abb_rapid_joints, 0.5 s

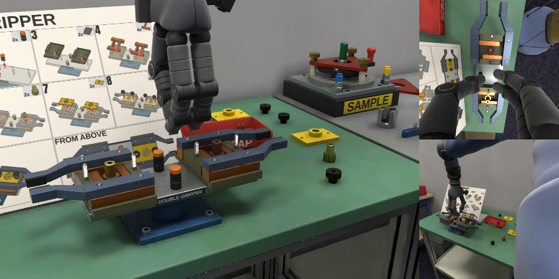R joints 127 11 -109 109 -68 30 25, 638 101 155, 1 0 -100, -95 30 -1, 15, tips 0 -19 176, 15 18 178, -15 18 178. Torso joints 544. Camera 179 495 362, 66 -65 -38, -70 -71 0
MoveAbsJ [127.0,10.9,-109.0,109.0,-67.5,29.9,25.2], vmax, fine, tool0;
g_MoveTo 14.8;
Set_thumb [0.0,-19.4,176.5];
Set_index [15.2,17.8,177.9];
Set_middle [-15.2,18.1,178.1];
Set_torso [544.4];

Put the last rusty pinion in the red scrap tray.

MoveAbsJ [127.1,16.2,-109.7,114.9,-67.7,28.3,25.3], vmax, fine, tool0;
g_MoveTo 14.5;
Set_thumb [0.0,-19.0,176.4];
Set_index [15.2,17.5,177.7];
Set_middle [-15.2,18.2,177.6];
